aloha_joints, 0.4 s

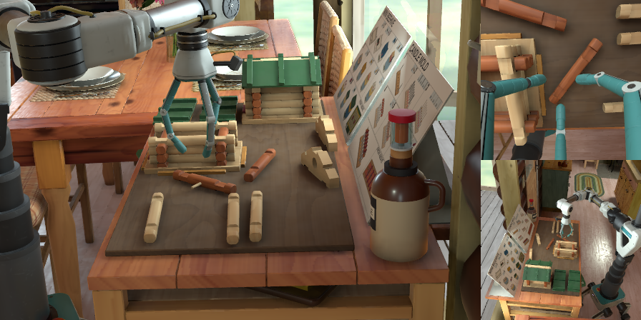R joints 68 89 -62 118 -89 92 -5, 374 -394 87, 0 0 -100, -83 -55 0, 52, tips 0 -32 200, 28 17 199, -28 16 199. Torso joints 312. Base. Camera -117 -1828 620, 35 87 -35, 92 -39 -4
[1.192, 1.560, -1.081, 2.053, -1.558, 1.614, -0.093, 0.30, 0.000, -0.032, 0.200, 0.028, 0.017, 0.199, -0.028, 0.016, 0.199, 0.312, 0.000, 0.000, 0.000]

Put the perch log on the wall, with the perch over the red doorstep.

[1.147, 1.627, -1.112, 2.035, -1.572, 1.536, -0.084, 0.30, 0.000, -0.032, 0.200, 0.028, 0.017, 0.200, -0.028, 0.016, 0.199, 0.312, 0.000, 0.000, 0.000]
